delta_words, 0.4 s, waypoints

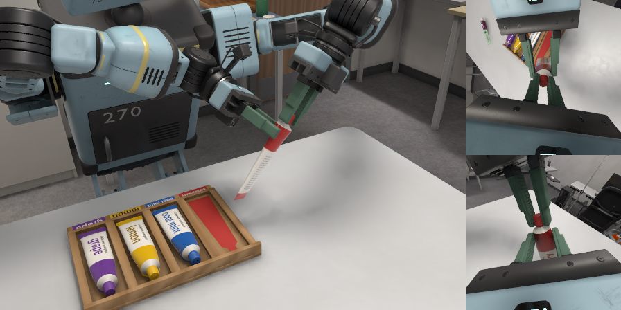R 60 373 699, 72 38 -58, -38 -48 -79, 36. L 86 347 702, -53 81 -25, 60 56 57, 17. Base. Camera 553, -2 51 86, 100 5 0

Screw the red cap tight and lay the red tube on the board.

R left 1 up 1 near 2 cw 1 close 6 L right 1 down 1 away 2 tipnear 4 cw 7 tipright 2 close 8
